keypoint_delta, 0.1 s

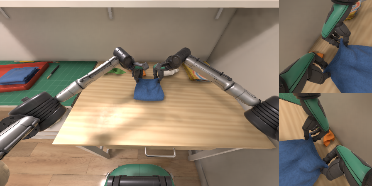R 110 389 453, 0 100 0, -50 0 87, 6, tips 15 27 124, 22 49 125, 7 47 126, -13 47 122, -28 49 110. L -7 390 453, 0 100 -1, -50 -1 -87, 5, tips 17 -34 125, 22 -56 126, 8 -52 127, -13 -47 122, -28 -49 109. Base. Head 0 38. Camera 453, 0 75 66, 100 0 0

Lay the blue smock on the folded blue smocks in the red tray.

R502488499495501506502501495t503532488i496482491m498491495r500500500l500500500 L499489497503500508498500500t502467485i498518492m497513493r500500500l500500500
